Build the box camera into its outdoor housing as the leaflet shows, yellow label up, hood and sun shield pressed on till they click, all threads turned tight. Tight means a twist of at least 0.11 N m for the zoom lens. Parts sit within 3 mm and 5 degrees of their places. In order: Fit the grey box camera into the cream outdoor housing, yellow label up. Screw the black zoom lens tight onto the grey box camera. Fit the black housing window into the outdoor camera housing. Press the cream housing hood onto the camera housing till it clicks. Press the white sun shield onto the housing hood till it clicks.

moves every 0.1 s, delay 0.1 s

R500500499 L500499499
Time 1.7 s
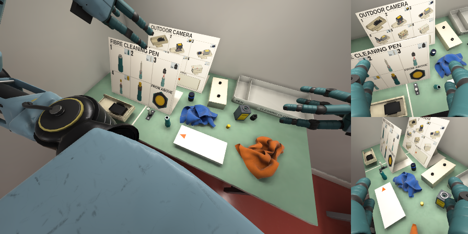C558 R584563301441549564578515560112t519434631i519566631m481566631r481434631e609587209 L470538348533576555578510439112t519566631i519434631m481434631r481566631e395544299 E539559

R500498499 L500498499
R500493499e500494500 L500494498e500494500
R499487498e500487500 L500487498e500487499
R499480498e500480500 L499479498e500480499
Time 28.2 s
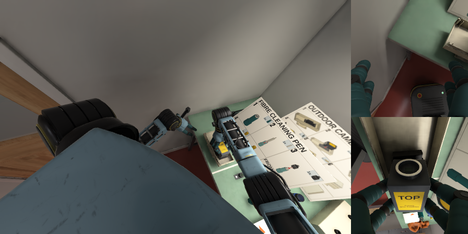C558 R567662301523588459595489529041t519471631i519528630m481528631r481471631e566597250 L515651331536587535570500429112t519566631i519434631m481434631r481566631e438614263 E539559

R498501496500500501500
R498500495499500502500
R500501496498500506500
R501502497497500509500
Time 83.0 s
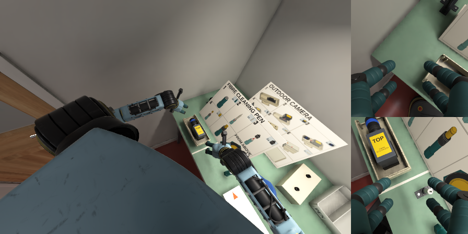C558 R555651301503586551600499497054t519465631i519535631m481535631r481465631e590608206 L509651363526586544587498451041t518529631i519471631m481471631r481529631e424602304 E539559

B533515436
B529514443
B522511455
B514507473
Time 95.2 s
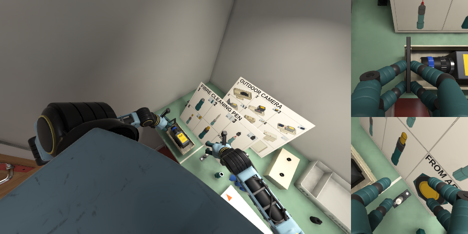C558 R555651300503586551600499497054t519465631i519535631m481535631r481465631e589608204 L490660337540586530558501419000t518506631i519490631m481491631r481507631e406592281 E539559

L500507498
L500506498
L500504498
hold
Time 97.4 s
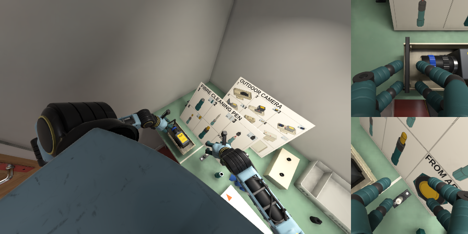C558 R555651300503586551600499497054t519465631i519535631m481535631r481465631e589608204 L490663337540587530558501419018t518517631i519483631m481483631r481517631e407594280 E539559

hold
hold
hold
hold
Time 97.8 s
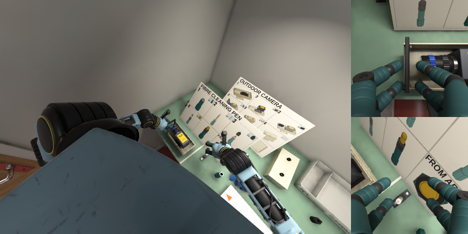C558 R555651300503586551600499497054t519465631i519535631m481535631r481465631e589608204 L490663337540587530558501419018t518517631i519483631m481483631r481517631e407594280 E539559

hold
R501497499500501500500t500499500i500501500m500501500r500498500 L500497499
R507486496501507501500t500487500i500513500m500513500r500487500 L498486497
R516472494501514502500t500475500i500525500m500525500r500475500 L496472496
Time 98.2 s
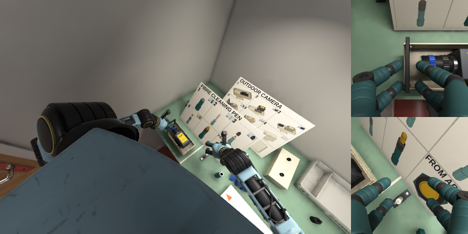C558 R555651300503586551600499497054t519465631i519535631m481535631r481465631e589608205 L490663337540587530558501419018t518517631i519483631m481483631r481517631e407594280 E539559

R527457489500519503500t500475500i500527500m500527500r500474500 L497457499500498500500e488484503
R537447486499522504500t500483500 L502449505499495500500e493490508
R546444483497519505500 L515451519498489500500e508507522
R553446481494515506500 L527459533497484499500e525523534
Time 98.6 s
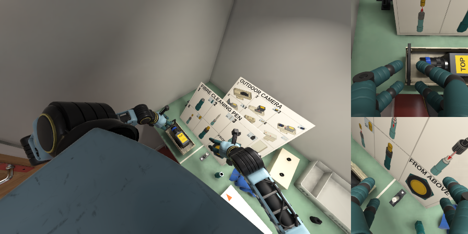C558 R562639298509586550598502479105t519439631i519560631m481560631r481440631e591607203 L490652337540587530560501420018t518517631i519483631m481483631r481517631e404589281 E539559

R560453478492508506500 L537465543498481499500e539533545
R566460477491503506500 L540469546499480500500
R570470475490499505500 L537471543501481500500
R573480473490496505500 L532474537502482500500
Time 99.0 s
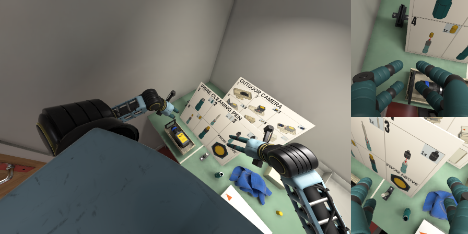C558 R581623291509590542594507466111t519436631i519564631m481564631r481437631e599600199 L500639350534587535574498433018t518517631i519483631m481483631r481517631e414598294 E539559

R574492472490493504500 L525478528503485500500
R574503472491492503500e517473478 L519483520502489500500
R572515474492493502500e513477482 L511490512502493500500
R570525476493494500500
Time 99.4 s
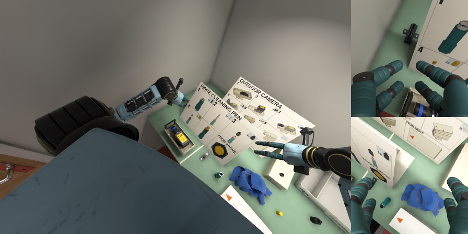C558 R604619282501595532596508472111t519436631i519564631m481564631r481437631e605591192 L508632361526587542585500448018t518517631i519483631m481483631r481517631e428605304 E539559

R566536479495497499500 L501498502
R561544482497501497500
R555552485500507495500
R550558488503512492500
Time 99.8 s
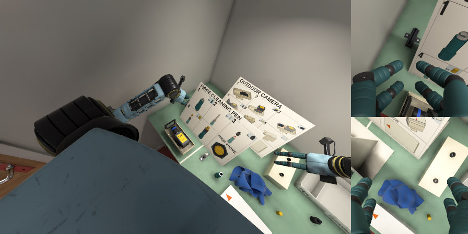C558 R627630275499597526597507476111t519436631i519564631m481564631r481437631e607587188 L510631363525586544587500450018t518517631i519483631m481483631r481517631e431605305 E539559

R544563492507520490500
R537566496510526488500 L499500499
R527561499512530488500
R518552502513529489500
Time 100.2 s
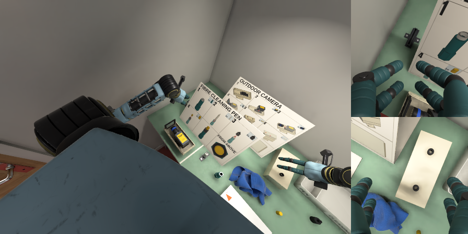C558 R643650273512595530591501458111t519437631i519564631m481564631r481437631e604592187 L510631363525586544587500450018t518517631i519483631m481483631r481517631e430605305 E539559

R510539503512524491500
R505528503509519493500
R502516502506512495500
R499508501
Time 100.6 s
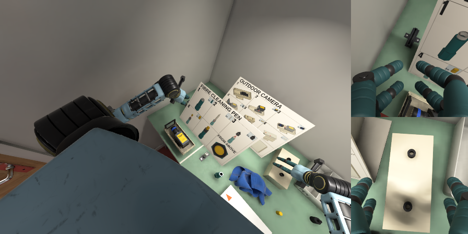C558 R650664273531588535575500434111t519437631i519564631m481564631r481437631e597599188 L510631363525586544587500450018t518517631i519483631m481483631r481517631e431605305 E539559

hold
hold
hold
hold
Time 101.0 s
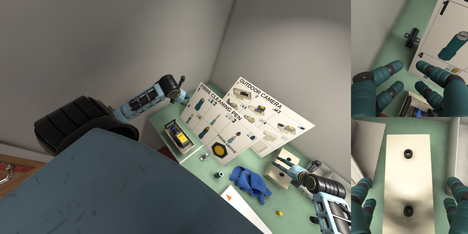C558 R650666274535587536571500430111t519437631i519564631m481564631r481437631e595601188 L510631363525586544587500450018t518517631i519483631m481483631r481517631e431605305 E539559

hold
R499500501
L498500500
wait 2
L499500499
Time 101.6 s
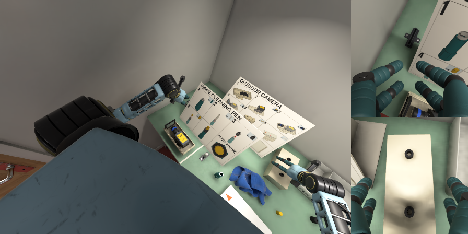C558 R650667274535587536571500430111t519437631i519564631m481564631r481437631e595601189 L510631363525586544587500450018t518517631i519483631m481483631r481517631e430605305 E539559

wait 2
R502508503
R504517506
R507526508
R507528508
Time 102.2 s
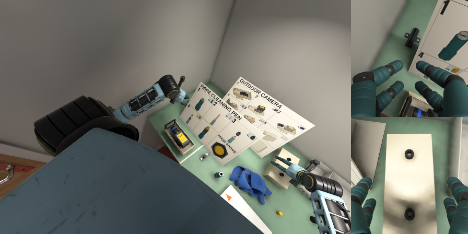C558 R651669275535587536571500430111t519437631i519564631m481564631r481437631e595602191 L510631363525586544587500450018t518517631i519483631m481483631r481517631e431605305 E539559

R507525507
R504520505
R502512503
hold
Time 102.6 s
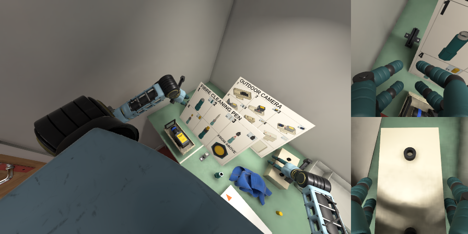C558 R653678278535587536571500430111t519437631i519564631m481564631r481437631e594604198 L510631363525586544587500450018t518517631i519483631m481483631r481517631e430605305 E539559

hold
Rt500504500i500494500m500494500r500505500
hold
Rt500504500r500505500
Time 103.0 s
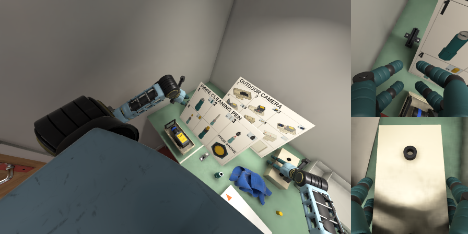C558 R653679278535587536571500430107t519439631i519561631m481562631r481439631e594604199 L510631363525586544587500450018t518517631i519483631m481483631r481517631e430605305 E539559

Rt500504500i500495500m500501500r500505500
Rt500504500i500495500m500503500r500505500
Rt500504500i500495500r500505500
Rt500504500i500499500r500499500
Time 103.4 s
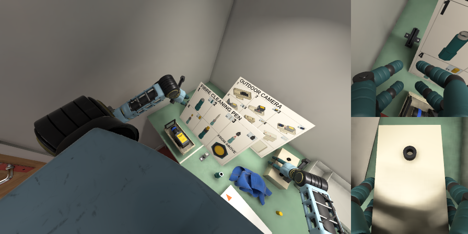C558 R653679278535587536571500430097t519443632i519556631m481561631r481444631e594604199 L510631363525586544587500450018t518517631i519483631m481483631r481517631e430605305 E539559

Rt500504499r500499500
Rt500499499i500498500m500499500r500501500
Rt500509502i500481502m500482504r500519502
Rt500521501i500463499m500464503r500536499
Rt500531499i500451494m500452499r500548494
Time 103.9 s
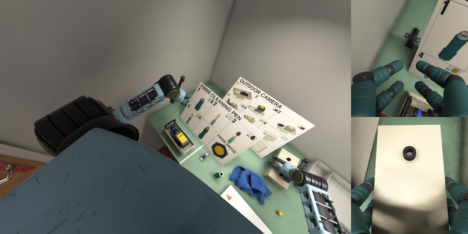C558 R653679278535587536571500430092t519446631i519555631m481560631r481446631e594604199 L510631363525586544587500450018t518517631i519483631m481483631r481517631e430605305 E539559

Rm500457499
hold
Rm500460499
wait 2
R501485496500496501500e508493491
R503469492500491501500e514485479
R508450482501479502500
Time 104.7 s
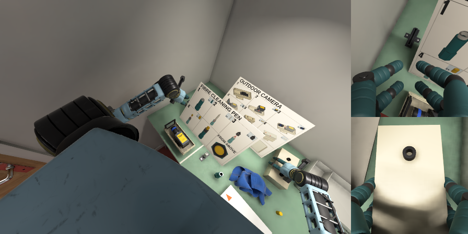C558 R653678278535587536572500430088t519448631i519553631m481554632r481448631e594604199 L510631363525586544587500450018t518517631i519483631m481483631r481517631e430605305 E539559

R511439473502468502500
R512431467502460503500
R510427466502458503500
R504424467502459504500
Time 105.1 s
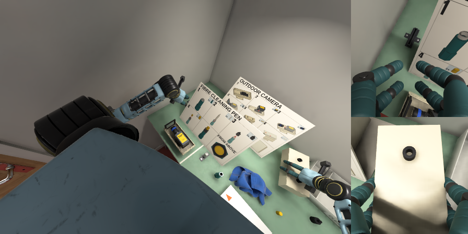C558 R656664272524587543586502449088t519448631i519553631m481554632r481448631e602593185 L510631362525586544587500450018t518517631i519483631m481483631r481517631e430605305 E539559

R497423469502461504500
R487424472501464504500
R476427475500466504500
R462434481500469504500
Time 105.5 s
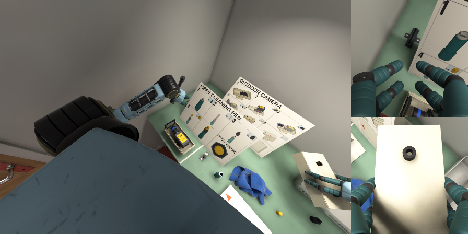C558 R656637261496587550600506497088t519448631i519553631m481554632r481448631e607579176 L510631363525586544587500450018t518517631i519483631m481483631r481517631e430605305 E539559

R449442487499472504500
R437454496498475504500
R429465504498478505500
R424477511498481505500
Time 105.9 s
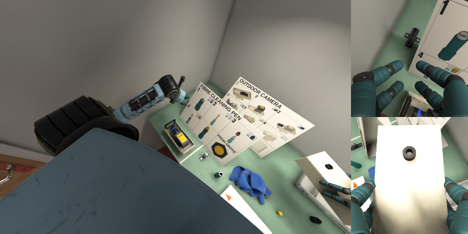C558 R642618256478587545595510529088t519448631i519553631m481554632r481448631e608568169 L510631363525586544587500450018t518517631i519483631m481483631r481517631e430605305 E539559

R422487516497484505500
R422495520497486505500
R422501523497488505500
R424505526498490505500
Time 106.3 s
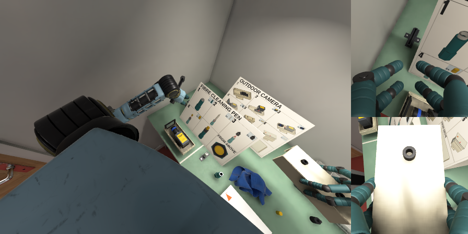C558 R617612260466587536587515546088t519448631i519553631m481554632r481448631e609567169 L510631363525586544587500450018t518517631i519483631m481483631r481517631e430605305 E539559

R424509529498492504500
R426512531498493504500
R426514533499495503500
R428516534499496503500
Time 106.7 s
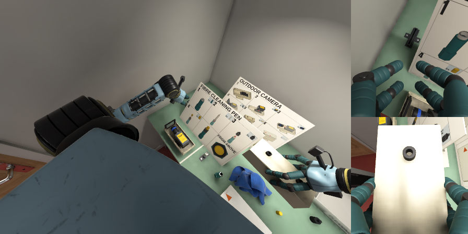C558 R592615269459586529582521554088t519448631i519553631m481554632r481448631e608579177 L510631363525586544587500450018t518517631i519483631m481483631r481517631e430605305 E539559

R428517535
R429519535500498502500m500461498
R430520536
R431521537
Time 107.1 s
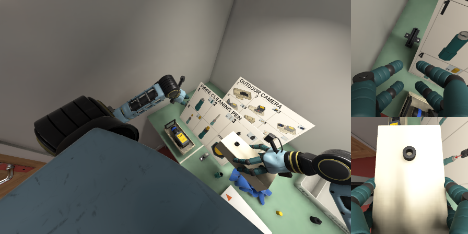C558 R569622281455586526579524556088t519448631i519553631m481554632r481448631e605592192 L510631363525586544587500450018t518517631i519483631m481483631r481517631e430605305 E539559

R432521538502500500500
R433522539503501499500
R434523540504501497500
R435524541506501496500
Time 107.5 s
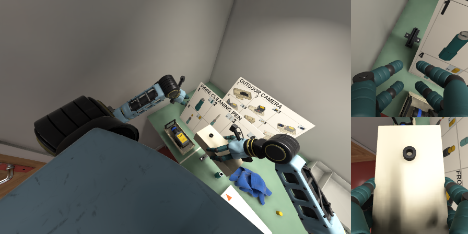C558 R548629293455585527579524557088t519448631i519553631m481554632r481448631e596601208 L510631363525586544587500450018t518517631i519483631m481483631r481517631e431605305 E539559

R436525542507501495500
R437525542508501493500
R439525542508500492500
R444523539509500491500
